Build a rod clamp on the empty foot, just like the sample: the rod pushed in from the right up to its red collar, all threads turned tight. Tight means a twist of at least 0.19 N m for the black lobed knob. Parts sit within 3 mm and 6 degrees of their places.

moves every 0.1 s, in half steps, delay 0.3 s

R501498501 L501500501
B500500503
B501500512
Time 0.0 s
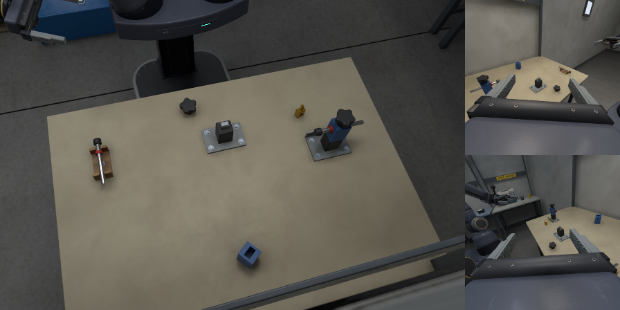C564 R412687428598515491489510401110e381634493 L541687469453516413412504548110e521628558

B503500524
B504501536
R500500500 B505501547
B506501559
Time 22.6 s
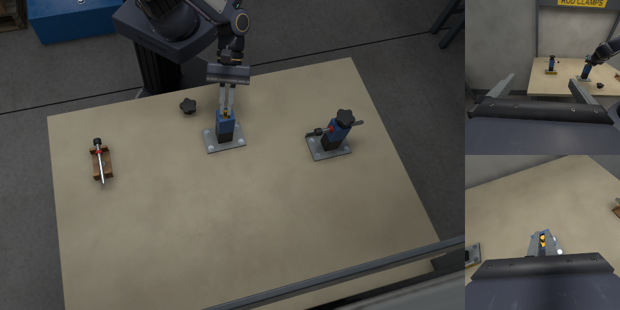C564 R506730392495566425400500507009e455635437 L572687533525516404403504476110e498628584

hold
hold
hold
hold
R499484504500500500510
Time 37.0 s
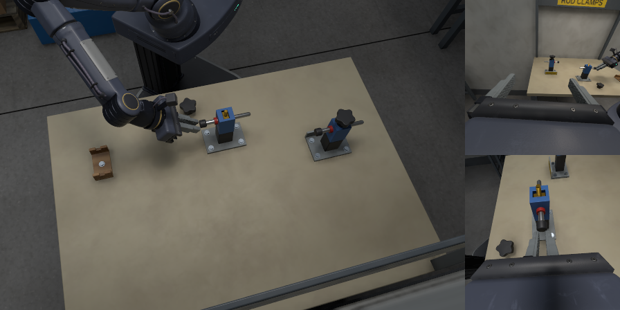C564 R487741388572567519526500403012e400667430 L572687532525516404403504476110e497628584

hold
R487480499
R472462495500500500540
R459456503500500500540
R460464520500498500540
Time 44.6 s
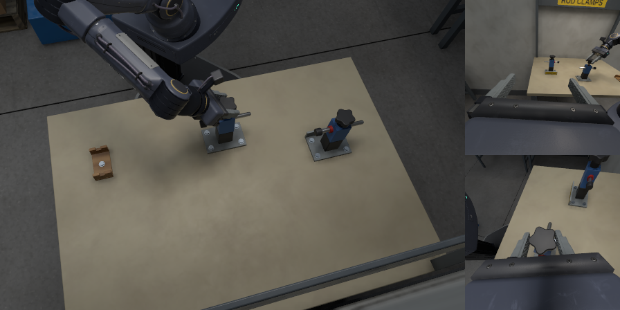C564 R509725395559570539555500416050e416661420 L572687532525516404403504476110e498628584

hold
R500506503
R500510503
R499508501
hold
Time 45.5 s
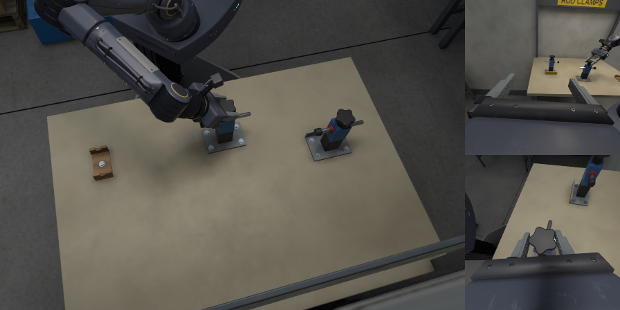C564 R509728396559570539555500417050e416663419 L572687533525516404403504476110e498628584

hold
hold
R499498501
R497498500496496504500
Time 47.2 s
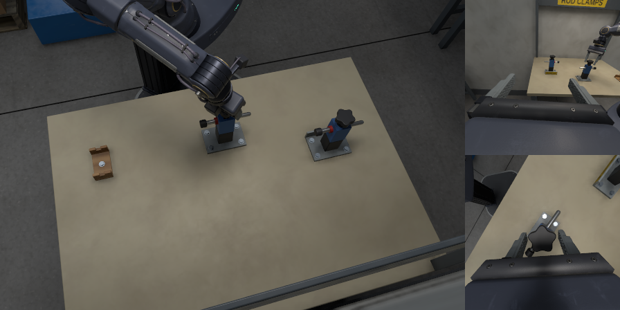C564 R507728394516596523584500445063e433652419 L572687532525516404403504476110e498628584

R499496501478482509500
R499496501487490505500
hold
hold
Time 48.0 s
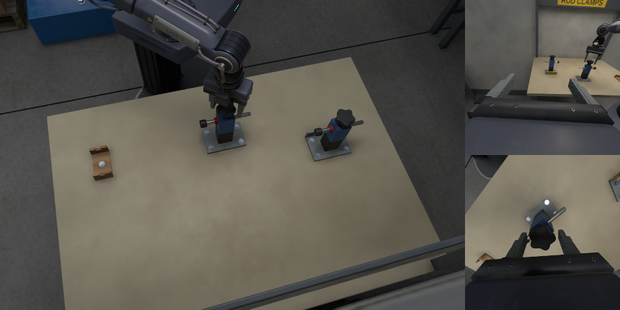C564 R507727393500600500594500465063e437646423 L572687532525516404403504476110e498628584

R497498500500398500500
R499498501500394500500
R499498501500394500500
R497500500500394500500
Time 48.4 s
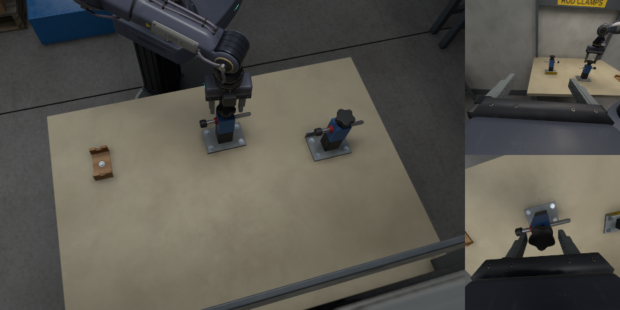C564 R506727393500600500598500520063e435650420 L572687532525516404403504476110e498628584

R497500500500396500500
R499500501499394501500
R500498500499400501500
R500498500500436500500
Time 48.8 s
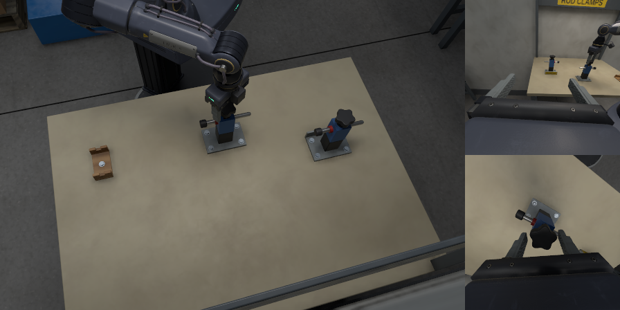C564 R506727393501600500557500582063e432657415 L572687533525516404403504476110e498628584

R499498501500474500500
hold
R500498503500500500482
hold
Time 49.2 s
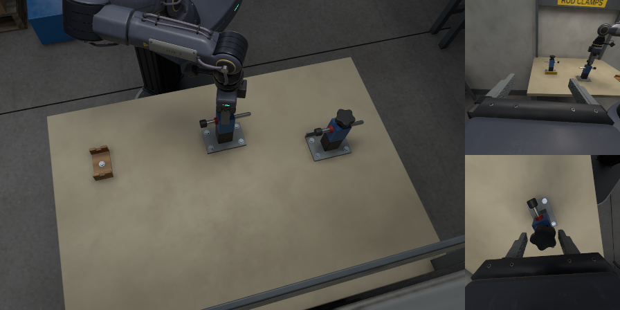C564 R506727393500600500504500600063e430664410 L572687532525516404403504476110e498628584

hold
hold
hold
hold
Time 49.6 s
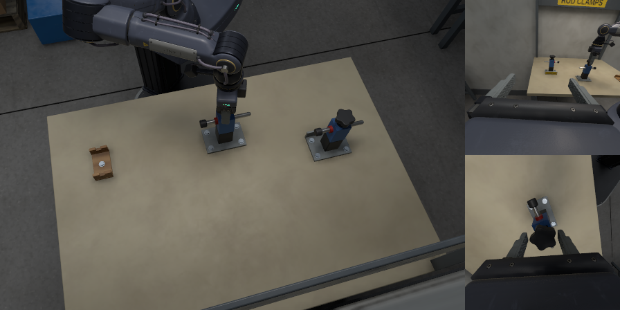C564 R506727393500600500504500600054e430664410 L572687532525516404403504476110e498628584

R499500501500508500494
R499500501500544500500
R497500503500586500500
R497500503500608500500
R499500504500610500500
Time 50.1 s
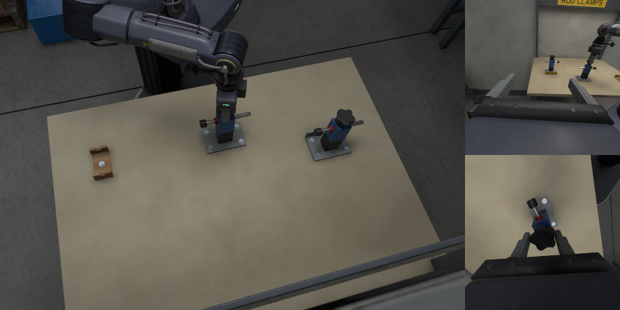C564 R506727393500600500509500600050e430664411 L572687532525516404403504476110e498628584

R500500503500612500500
R500500503500614500500
R500500503501614499500
R500500503501614499500
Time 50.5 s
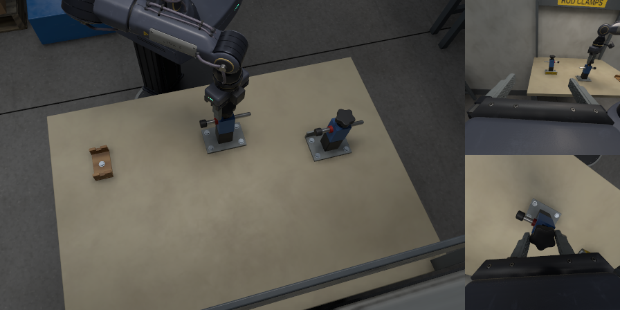C564 R506727393500600500581501559050e433654417 L572687533525516404403504476110e498628584

R500500503500610500500
R500500503500612500500
R500500503499614499500
R501500501499614499500
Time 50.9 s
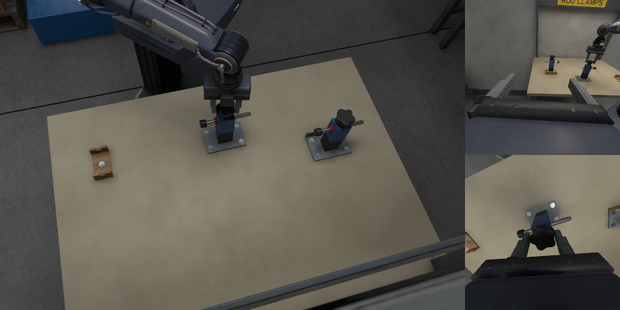C564 R506727393500600500600500493050e436649421 L572687533525516404403504476110e498628584

R501500501499612499500
R501500501499610499500e506494505
R501500501499612499500
R501500501500606500500
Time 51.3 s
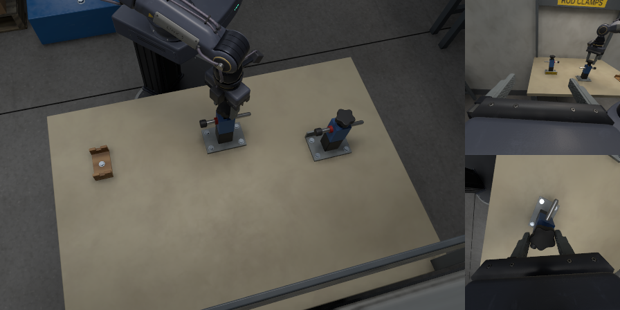C564 R506727394499600500564501423050e439644426 L572687533525516404403504476110e498628584

R501500501500570500500
R500500500
R500500500499504499500
hold
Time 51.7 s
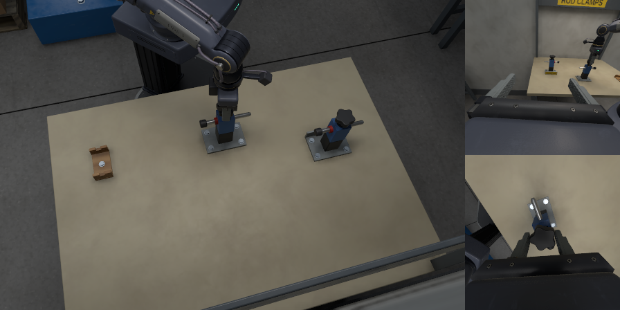C564 R506727394500600500491500400050e441642427 L572687533525516404403504476110e498628584

hold
R500500500500500500513
hold
hold
hold
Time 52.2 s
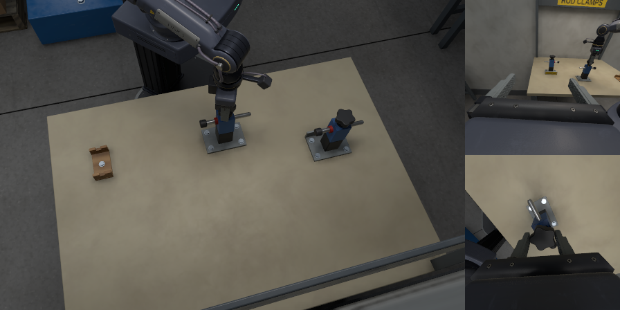C564 R506727394500600500489500401050e441642428 L572687533525516404403504476110e498628584

hold
hold
R499498501499494499500
R499498501499456499500
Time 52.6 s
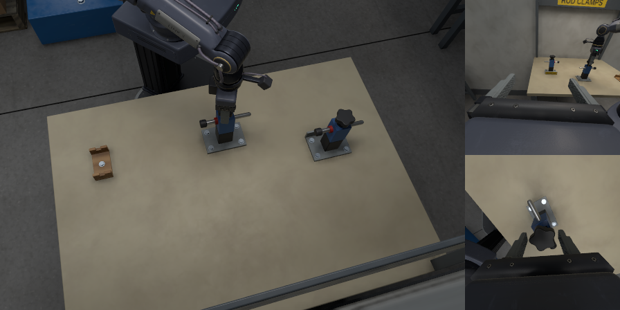C564 R506727393500600500489500401063e441642427 L572687533525516404403504476110e498628584

R499500501500414500500
R499500501500390500500e488516483
R497498500500388500500
R497498500500388500500
R499500501500386500500
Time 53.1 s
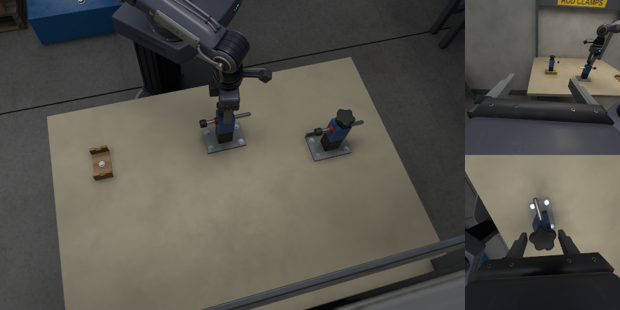C564 R506727394500600500519500402063e440643426 L572687533525516404403504476110e498628584

R499500501500388500500
R499498501500388500500
R500498500500386500500
R500500500500388500500
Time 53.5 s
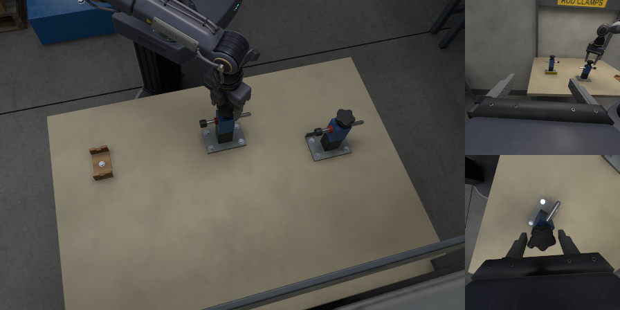C564 R506727393500600500584500446063e436648422 L572687533525516404403504476110e498628584

R500500500500388500500
R499498501500388500500
R500498503500386500500
R500498503500386500500
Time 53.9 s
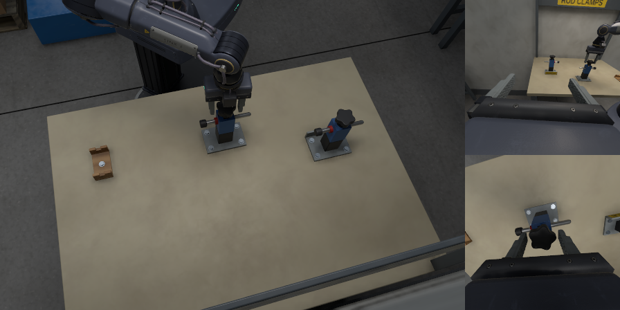C564 R506728393500600500595500533063e432657415 L572687532525516404403504476110e498628584

R500500503500384500500
R499498501499386499500
R499498501499386499500
R499500501500388500500e496544477
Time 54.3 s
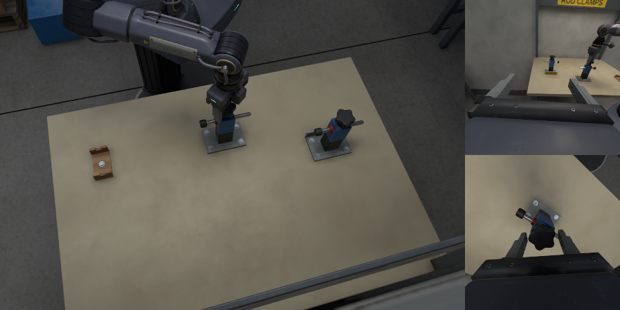C564 R506727393500600500551500586063e430663411 L572687532525516404403504476110e498628584

R500500503500386500500
R499500501500386500500e501544479
R497498503499388501500
R499498501500388500500
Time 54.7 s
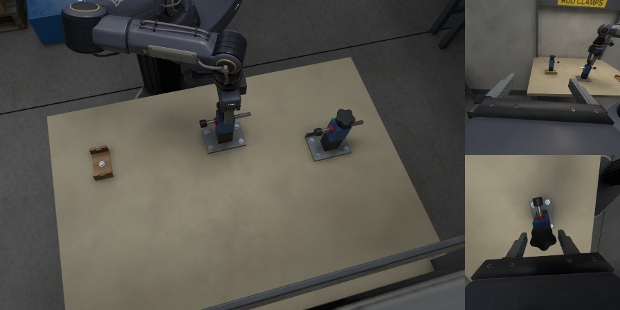C564 R506727393500600500472500596063e429671406 L572687533525516404403504476110e498628584

R500498503500386500500e500512494
R499498501500386500500
R499498501499388499500e499496501
R500500500500388500500
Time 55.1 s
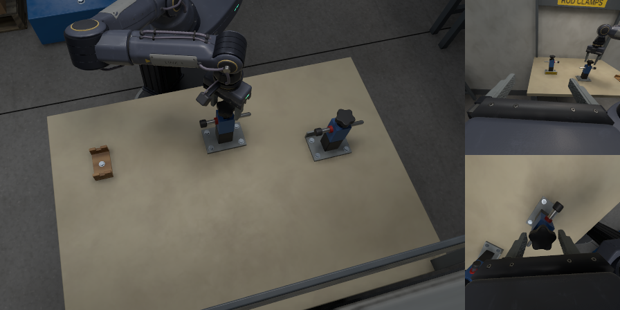C564 R506727393500600501407500537063e429680402 L572687532525516404403504476110e497628584

R499498501500388500500e500492503
R500498500500394500500
R497498500499432499500
hold
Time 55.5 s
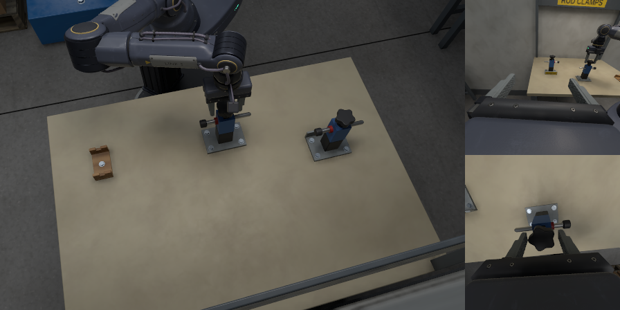C564 R506727393500600500405500468063e429680402 L572687532525516404403504476110e498628584

R499500501500496500500
R500498503500500500482
hold
hold
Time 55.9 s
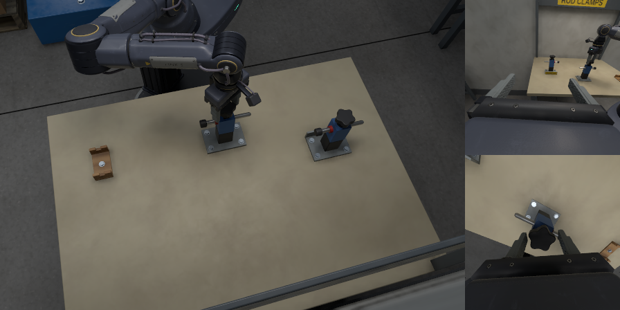C564 R506728393500600500433500426063e429681402 L572687532525516404403504476110e498628584

hold
hold
hold
R499498501500508500500
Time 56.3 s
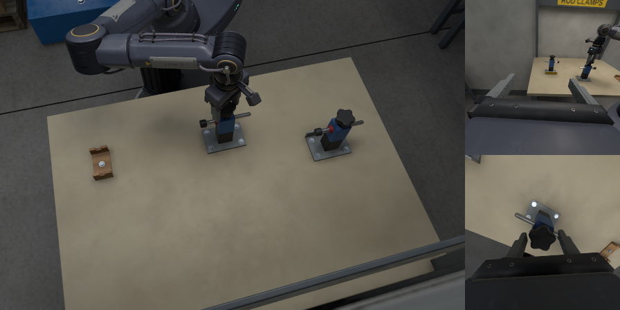C564 R506727393500600500433500426052e429681402 L572687532525516404403504476110e498628584

R499498501500546500500
R500500503500588500494
R499500504500610500500
R499500504500614500500
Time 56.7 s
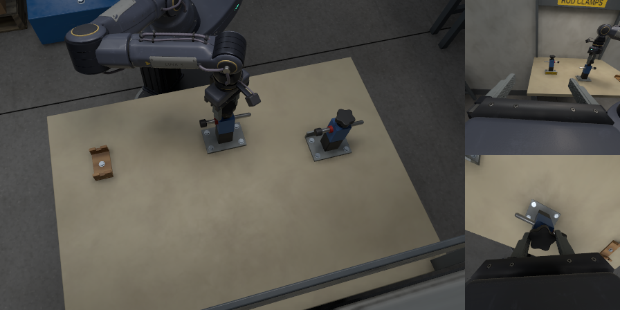C564 R506727393500600500425500434050e429679402 L572687532525516404403504476110e498628584

R500500503500616500500
R500500503500614500500
R500500503500614500500e505462521
R500500503500616500500
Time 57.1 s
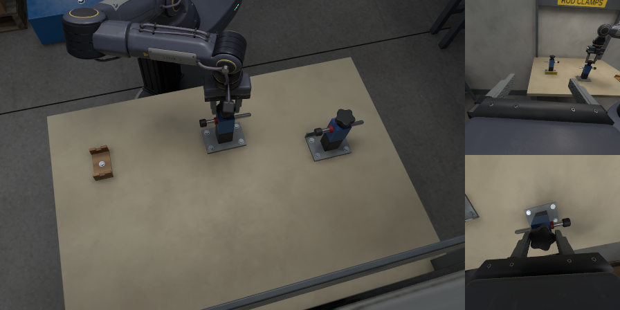C564 R506728393500600500400500509050e429670407 L572687532525516404403504476110e498628584

R502500504500616500500
R503500503500614500500
R503500503500614500500
R501500501500616500500
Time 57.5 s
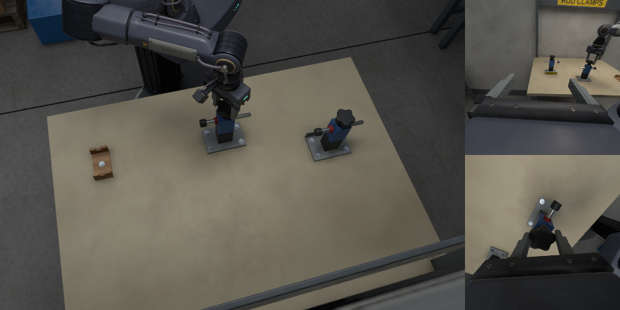C564 R506728393500600500438500579050e431661412 L572687532525516404403504476110e498628584

R501500501499614499500
R501500501499616499500
R503500500500612500500
R503500500500614500500
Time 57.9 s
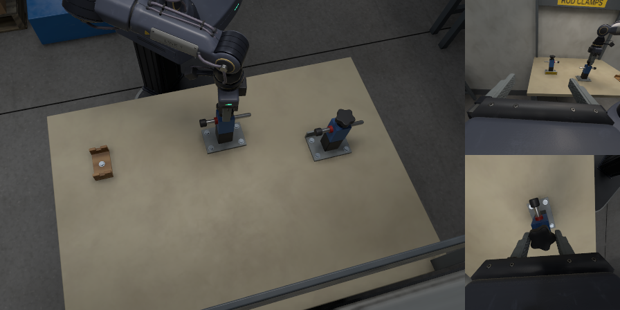C564 R506728394499600500506500600050e433655416 L572687533525516404403504476110e498628584

R503500500499614499500
R500500500499616499500
R501500499499614499500
R501500499500614500500
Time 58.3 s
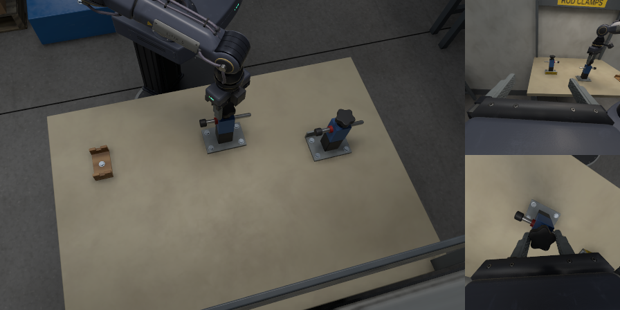C564 R506728394499600500583500556050e437647422 L572687533525516404403504476110e498628584

R500500500500616500500e510490510
R500500500499616499500e502496504
R500500500499616499500
R499500499500614500500e497502497
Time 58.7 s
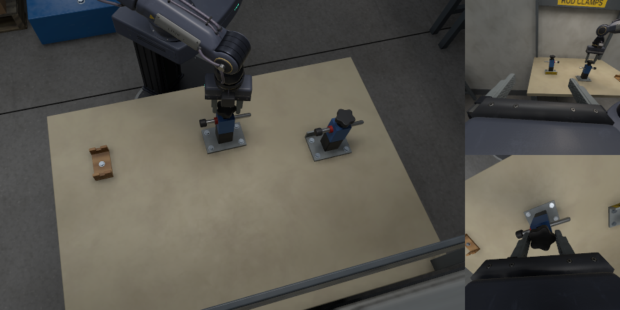C564 R506728393499600500598501479050e440644425 L572687533525516404403504476110e498628584

R499500499500618500500
R497500500500616500500e497502500
R499500501500614500500
R499500501500606500500
